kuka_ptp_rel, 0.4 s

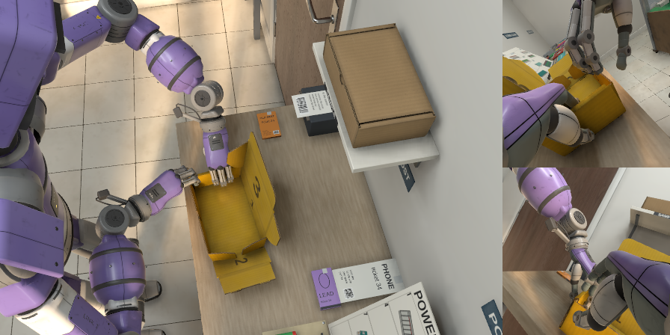R joints 38 32 -89 128 -42 -63 83, 305 78 88, 45 39 -80, 75 33 58, 34, tips 15 22 124, 21 71 125, 4 72 125, -13 72 122. L joints 75 53 -93 97 -68 38 113, 394 116 28, 1 -12 -99, -4 99 -12, 10, tips 15 -44 124, 21 -68 126, 4 -69 125, -13 -66 122. Torso joints 511. Base. Camera 392 -522 1214, 7 47 -88, 98 -18 -2

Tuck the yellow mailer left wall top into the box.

R: PTP_REL {A1 0.34, A2 -0.67, A3 0.01, A4 -5.86, A5 -1.84, A6 3.82, A7 4.04}
R: GRIP(35.0)
L: PTP_REL {A1 0.47, A2 -0.59, A3 -0.36, A4 0.35, A5 -0.85, A6 -0.47, A7 1.34}
L: GRIP(0.0)
L: SET_thumb({thumb_x 1.9, thumb_y -16.6, thumb_z -7.5})
L: SET_index({index_x 0.1, index_y 9.7, index_z -2.6})
L: SET_middle({middle_x 0.0, middle_y 5.3, middle_z -1.2})
L: SET_ring({ring_x 1.0, ring_y 2.6, ring_z -0.9})
